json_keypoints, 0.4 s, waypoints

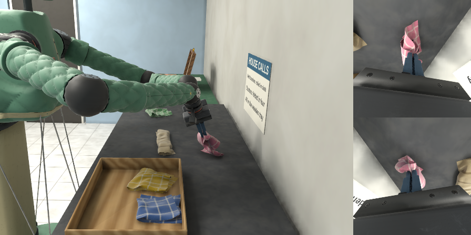R 839 -165 964, 33 24 -91, -94 0 -34, 3. L 840 -84 966, 34 -24 -91, 94 0 35, 3. Base. Camera 720 -1458 1431, 0 96 -29, 100 0 2
{"right": {"points": [799.6, -194.5, 1073.7, 849.9, -165.2, 968.2, 828.3, -165.2, 960.4]}, "left": {"points": [799.1, -54.7, 1074.6, 850.6, -84.0, 969.6, 829.0, -84.0, 961.6]}, "base": [0.0, 0.0, 0.000]}

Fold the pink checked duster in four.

{"right": {"points": [788.0, -194.6, 1067.9, 834.5, -165.0, 960.6, 811.7, -165.3, 953.4]}, "left": {"points": [787.8, -54.3, 1068.5, 835.2, -83.4, 961.5, 812.3, -83.5, 954.1]}, "base": [-0.1, 0.1, 0.000]}
